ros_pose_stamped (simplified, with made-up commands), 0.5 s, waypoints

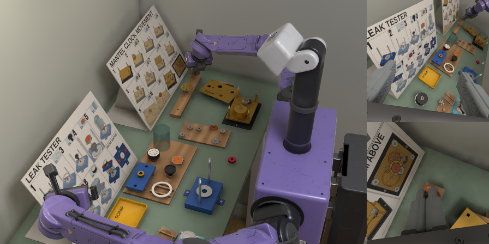R 477 -734 64, 24 -44 -86, -88 -47 0, 5. L 563 193 343, 19 -85 -50, -94 -30 16, 94. Base. Camera 51 1129 1461, 19 -73 -66, -97 -24 0
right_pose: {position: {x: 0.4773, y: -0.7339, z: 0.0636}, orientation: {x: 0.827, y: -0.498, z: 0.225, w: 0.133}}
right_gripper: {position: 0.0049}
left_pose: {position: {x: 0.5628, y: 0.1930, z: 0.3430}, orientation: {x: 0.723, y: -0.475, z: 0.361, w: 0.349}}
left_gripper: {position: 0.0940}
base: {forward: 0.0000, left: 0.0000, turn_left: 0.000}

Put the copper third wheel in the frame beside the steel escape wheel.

right_pose: {position: {x: 0.4705, y: -0.7296, z: 0.1361}, orientation: {x: 0.827, y: -0.498, z: 0.225, w: 0.134}}
right_gripper: {position: 0.0003}
left_pose: {position: {x: 0.5627, y: 0.1933, z: 0.3430}, orientation: {x: 0.723, y: -0.475, z: 0.361, w: 0.349}}
